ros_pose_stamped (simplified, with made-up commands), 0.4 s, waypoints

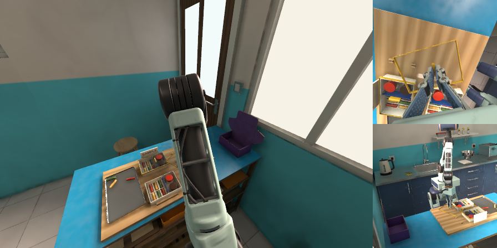R 486 -171 105, 0 0 -100, -89 -46 0, 7. Base. Camera -2 91 687, 75 -42 -51, -49 -87 0
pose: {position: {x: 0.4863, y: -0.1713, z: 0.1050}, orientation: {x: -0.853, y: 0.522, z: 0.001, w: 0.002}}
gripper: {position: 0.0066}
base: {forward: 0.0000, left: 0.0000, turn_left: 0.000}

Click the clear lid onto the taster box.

pose: {position: {x: 0.4587, y: -0.1071, z: 0.1054}, orientation: {x: -0.945, y: 0.327, z: 0.005, w: 0.002}}
gripper: {position: 0.0000}
base: {forward: 0.0000, left: 0.0001, turn_left: 0.000}
